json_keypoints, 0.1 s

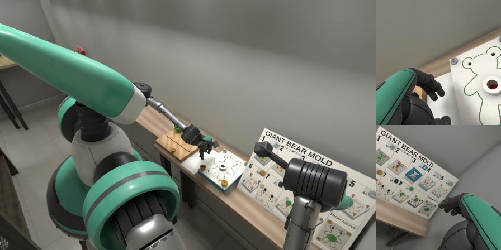R 338 -401 369, 0 0 -100, 100 0 0, 96, tips 15 -12 123, 21 106 124, 4 106 125, -13 107 122, -28 104 102. L 433 86 94, 0 0 -100, -90 -44 0, 34, tips 15 -22 124, 24 -71 125, 6 -71 125, -10 -40 66, -22 -39 60. Base. Camera -12 -479 810, 42 68 -60, 83 -55 -3
{"right": {"points": [338.3, -400.9, 489.2, 280.3, -400.8, 369.1, 396.3, -400.6, 369.2], "thumb": [14.9, -12.0, 123.1], "index": [21.1, 105.6, 124.2], "middle": [3.9, 106.3, 125.3], "ring": [-12.6, 106.7, 121.6], "little": [-28.2, 104.4, 102.2]}, "left": {"points": [432.4, 86.6, 214.3, 408.4, 74.3, 94.3, 456.8, 98.4, 94.3], "thumb": [14.6, -22.2, 124.4], "index": [24.2, -70.9, 125.4], "middle": [6.1, -71.5, 125.0], "ring": [-10.0, -40.0, 65.9], "little": [-21.7, -38.7, 59.6]}, "base": [0.0, 0.0, 0.000]}

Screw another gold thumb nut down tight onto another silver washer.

{"right": {"points": [338.1, -400.5, 489.1, 280.2, -400.5, 369.1, 396.2, -400.4, 369.2]}, "left": {"points": [437.9, 137.7, 214.6, 416.1, 121.7, 94.6, 459.9, 153.2, 94.6], "thumb": [14.7, -22.1, 124.4], "index": [24.2, -71.0, 125.3], "middle": [6.3, -71.3, 124.9], "ring": [-10.1, -39.9, 65.9], "little": [-21.4, -38.7, 59.6]}}
